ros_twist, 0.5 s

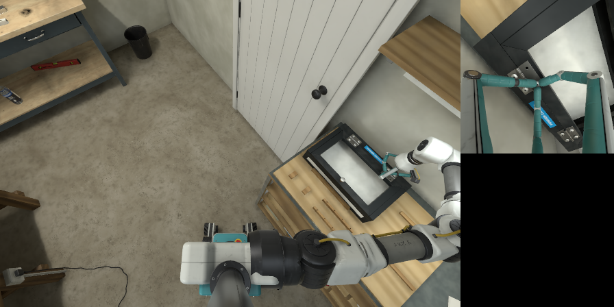R 386 -738 913, 2 1 -100, 45 89 2, 6, tips 0 -8 167, 9 5 167, -8 5 167. Base. Camera 37 -14 1949, 40 1 -92, 1 -100 -1

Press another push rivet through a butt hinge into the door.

twist: {linear: {x: -0.002, y: 0.001, z: 0.002}, angular: {x: 0.00, y: 0.00, z: 0.00}}
gripper: {position: 0.000}
thumb: {thumb_x: 0.000, thumb_y: 0.000, thumb_z: 0.000}
index: {index_x: 0.000, index_y: 0.000, index_z: 0.000}
middle: {middle_x: 0.000, middle_y: 0.000, middle_z: 0.000}
cmd_vel: {linear: {x: 0.000, y: 0.000}, angular: {z: 0.000}}
